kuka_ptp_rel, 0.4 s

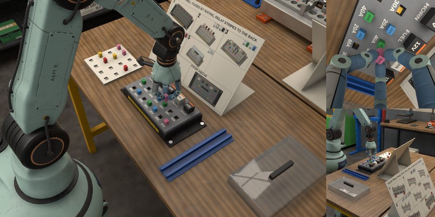R joints 5 13 119 2 39 5, 394 -35 105, 1 1 -100, 98 -21 0, 11, tips 0 -13 146, 12 7 146, -12 7 146. Torso joints 269. Base. Camera -138 -516 861, 48 45 -76, 68 -73 0

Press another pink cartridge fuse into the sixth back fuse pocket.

PTP_REL {A1 3.59, A2 2.06, A3 1.31, A4 1.09, A5 -3.42, A6 -4.24}
GRIP(0.0)
